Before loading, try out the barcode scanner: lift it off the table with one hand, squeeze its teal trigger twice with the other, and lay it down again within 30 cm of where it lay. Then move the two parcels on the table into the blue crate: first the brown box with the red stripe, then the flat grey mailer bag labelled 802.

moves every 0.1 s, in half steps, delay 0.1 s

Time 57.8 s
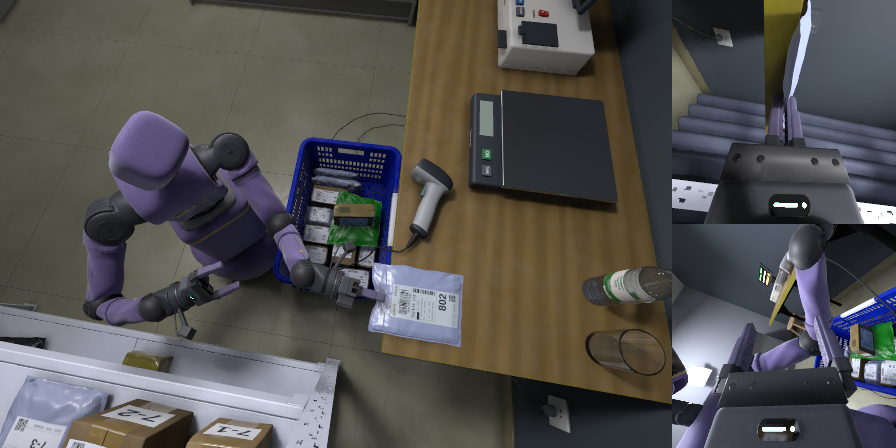C570 R436677283592489537527587459068e342707270 L523680271596508472508400498002e455708324

L492442502
L486432502499502498500
L478424503498504494500
L471420503497504490500e508468485
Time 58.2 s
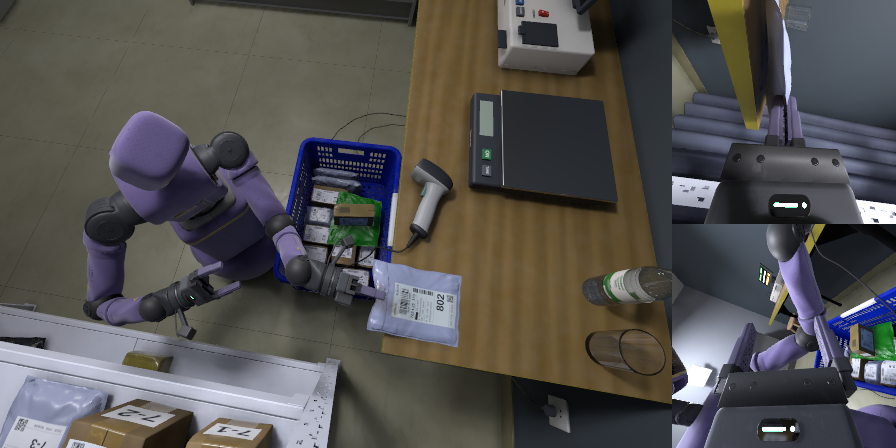C570 R436677283592489537527587459068e342707270 L521668271595508471507400498002e456701320

L468418504497506490500e508468487
L468420504497506490500
L467426502497506490500
L476444503498504492500
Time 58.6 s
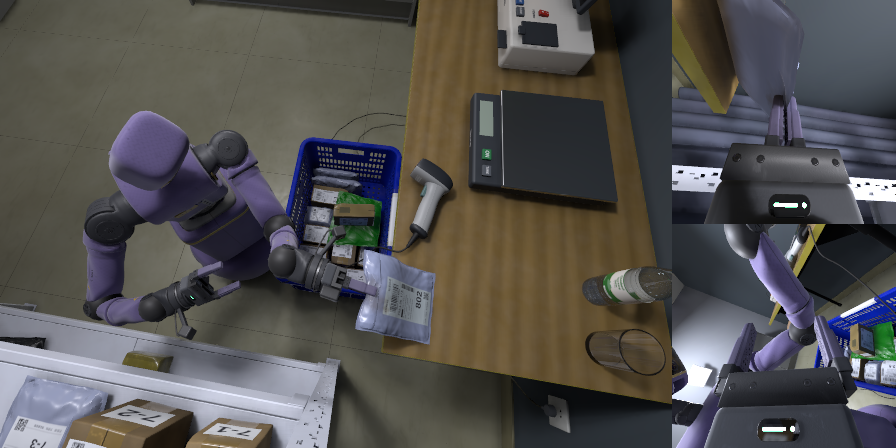C570 R436677283592489537527587459068e342707270 L515652271595501468502400500002e457696318

L484464503498502494500
L492482502
hold
hold
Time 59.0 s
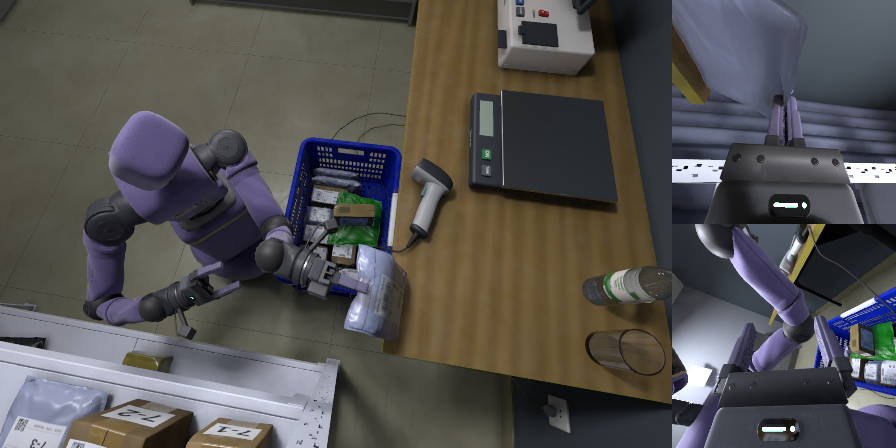C570 R436677283592489537527587459068e342707270 L511644271594497466498400501002e456692315

hold
hold
hold
hold
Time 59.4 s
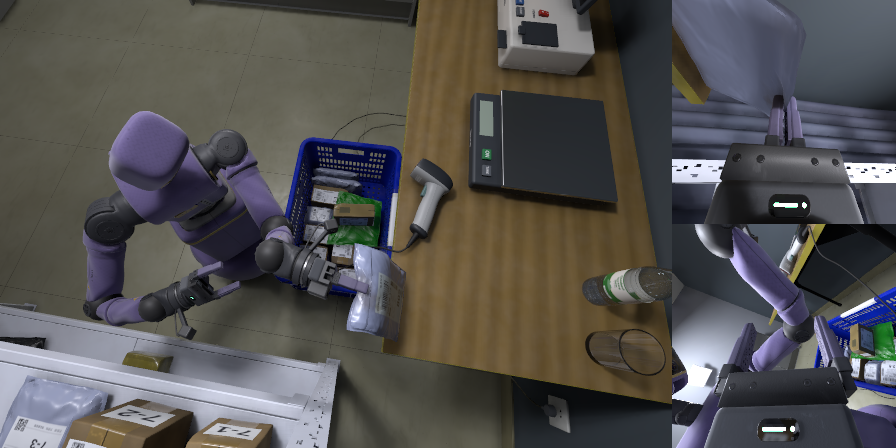C570 R436677283592489537527587459068e342707270 L511644271594497466497400501002e456692315

hold
hold
hold
hold
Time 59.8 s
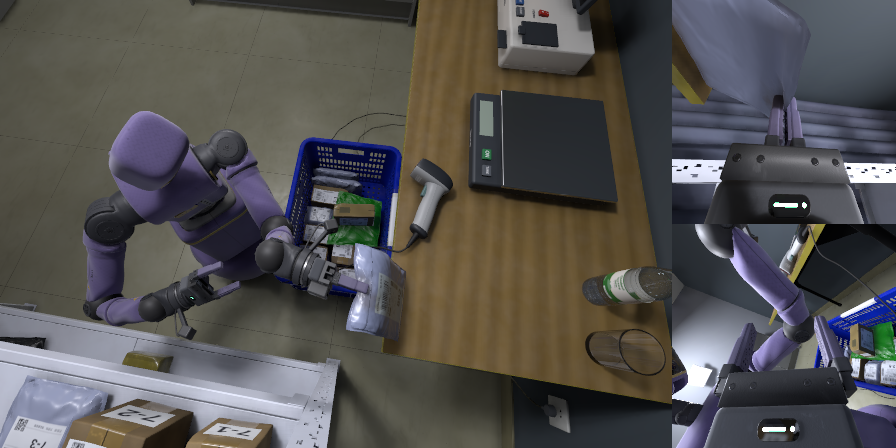C570 R436677283592489537527587459068e342707270 L511644271594497466498400501002e456692316

hold
hold
hold
hold
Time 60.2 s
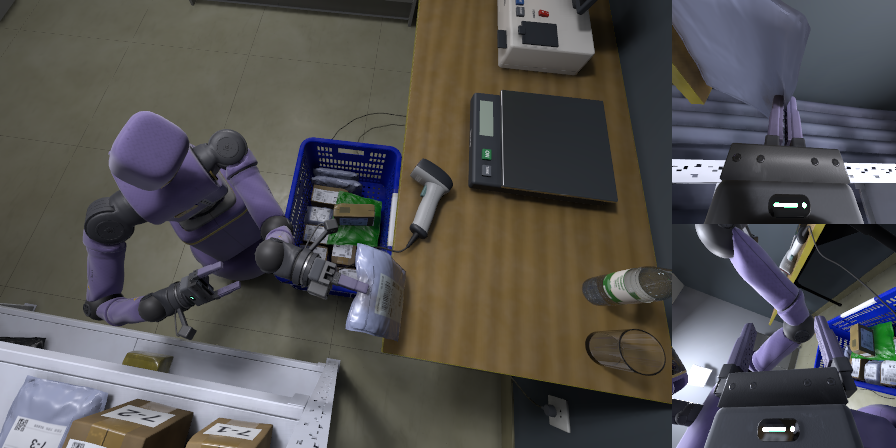C570 R436677283592489537527587459068e342707270 L511644271594497466498400501002e456692316

hold
hold
hold
hold
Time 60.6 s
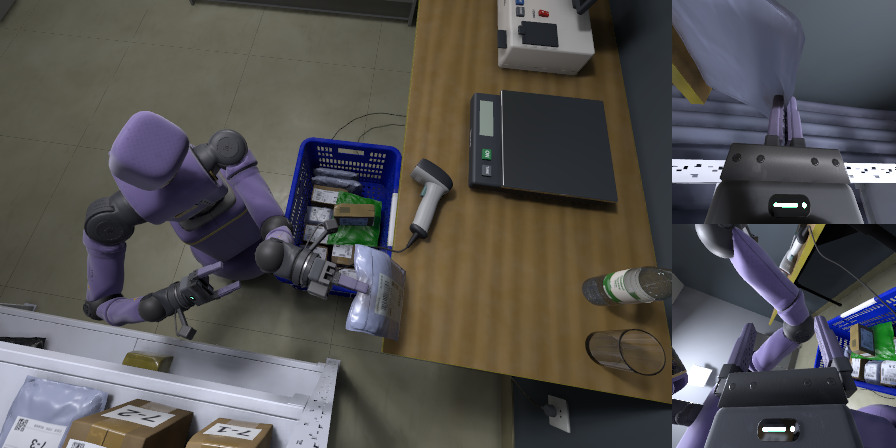C570 R436677283592489537527587459068e342707270 L511644271594497466498400501002e456692316

hold
hold
hold
hold
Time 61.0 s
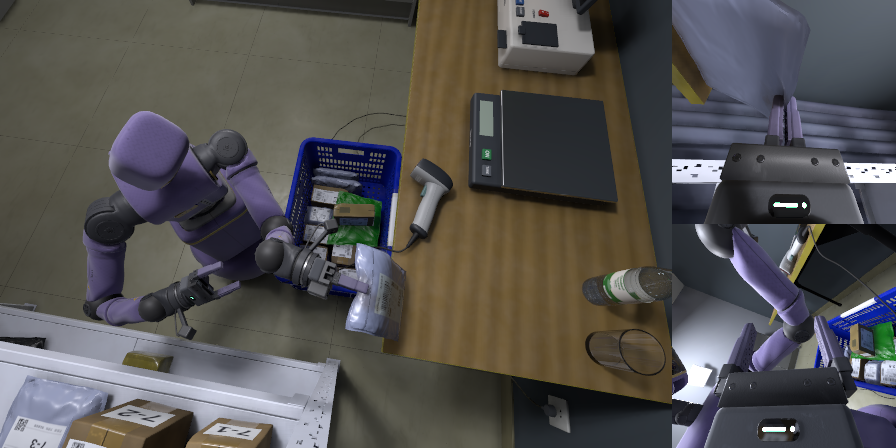C570 R436677283592489537527587459068e342707270 L511644271594497466498400501002e456692316

hold
hold
hold
hold
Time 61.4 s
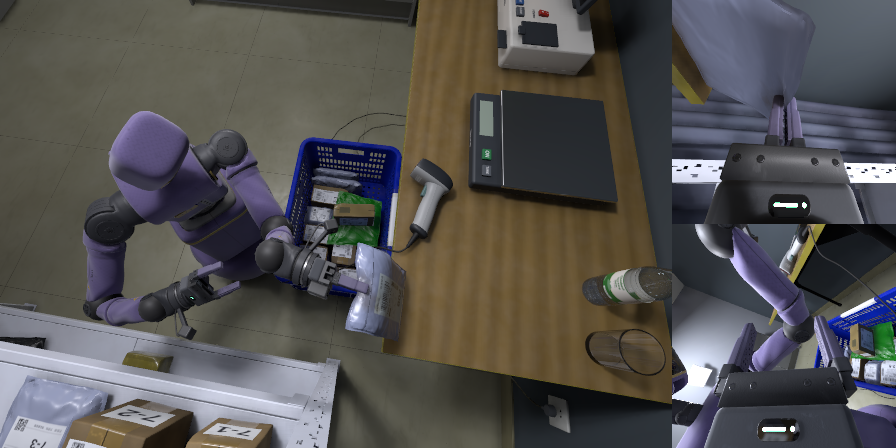C570 R436677283592489537527587459068e342707270 L511644271594497466498400501002e456692316

hold
hold
hold
hold
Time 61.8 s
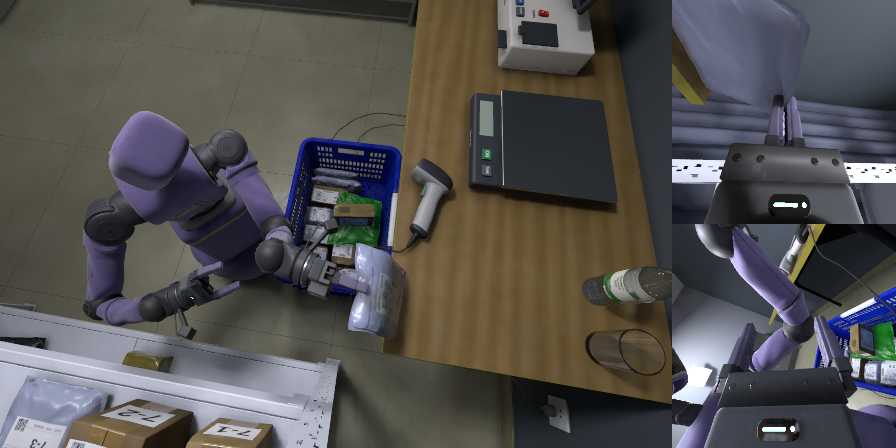C570 R436677283592489537527587459068e342707270 L511644271594497466498400501002e456692316

hold
hold
hold
hold
